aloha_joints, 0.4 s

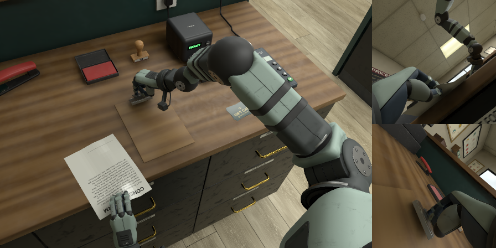R joints 123 10 -38 95 -35 30 0, 598 -437 900, 36 -2 -93, 91 -22 36, 0, tips 18 37 68, 14 43 105, 5 37 62, -8 34 55. L joints 58 12 58 70 -75 -6 -104, 500 -109 890, 51 -85 -12, -11 8 -99, 0, tips 13 -35 104, 18 -43 106, 3 -43 104, -11 -41 102. Torso joints 679. Camera 296 184 1641, 13 -60 -79, -95 -30 6
[1.011, 0.207, 1.014, 1.228, -1.317, -0.111, -1.811, 0.00, 0.013, -0.035, 0.104, 0.018, -0.043, 0.106, 0.003, -0.043, 0.104, -0.011, -0.041, 0.102, 2.145, 0.174, -0.668, 1.654, -0.606, 0.519, -0.006, 0.00, 0.018, 0.037, 0.068, 0.014, 0.043, 0.105, 0.005, 0.037, 0.062, -0.008, 0.034, 0.055, 0.679]

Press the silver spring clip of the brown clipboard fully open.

[0.971, 0.155, 1.147, 1.371, -1.215, -0.088, -1.911, 0.00, 0.016, -0.059, 0.092, 0.016, -0.027, 0.099, 0.003, -0.040, 0.102, -0.010, -0.037, 0.100, 2.134, 0.177, -0.664, 1.650, -0.604, 0.515, -0.005, 0.00, 0.018, 0.037, 0.068, 0.014, 0.039, 0.104, 0.005, 0.037, 0.062, -0.008, 0.034, 0.055, 0.679]
